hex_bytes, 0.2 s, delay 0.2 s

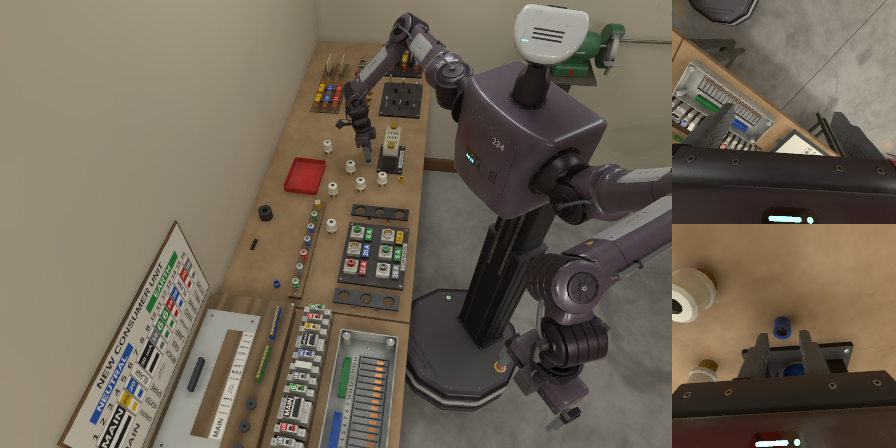R 68 1208 1351, 19 98 -4, 18 0 98, 34. L 283 779 262, 0 100 0, 43 0 -90, 110. Base. Camera 1249, -4 77 63, 100 5 0

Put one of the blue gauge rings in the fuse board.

7F980280A800800800B15800800800800800800000800800800
